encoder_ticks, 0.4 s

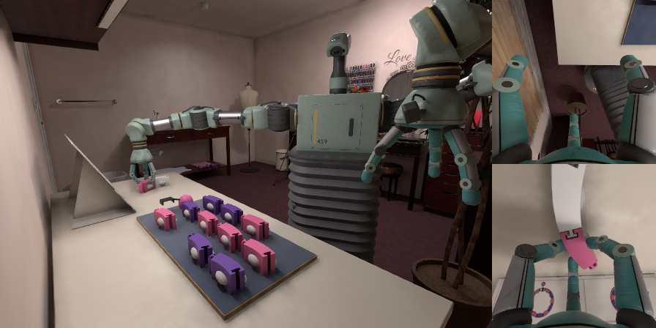R joints 77 94 -92 44 -107 100 66, 200 -803 43, 2 6 -100, 85 52 5, 30, tips 0 -21 144, 25 15 146, -18 8 144. L joints 111 27 -97 81 -111 116 -75, 547 144 232, 0 0 -100, 0 -100 0, 142, tips 0 82 147, 71 -41 147, -71 -41 147. Torso joints 255. Base. Camera 1026 6 356, -91 -35 -22, -35 94 -2
2929,3120,1007,2547,834,3183,2801,30,0,-21,144,25,15,146,-18,8,144,3309,2352,940,2975,786,3373,1200,142,0,82,147,71,-41,147,-71,-41,147,255,0,0,2048

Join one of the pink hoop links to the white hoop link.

2931,3123,1013,2553,826,3188,2803,35,0,-24,145,28,16,146,-21,10,144,3309,2352,940,2975,786,3373,1200,142,0,82,147,71,-41,147,-71,-41,147,255,0,0,2048
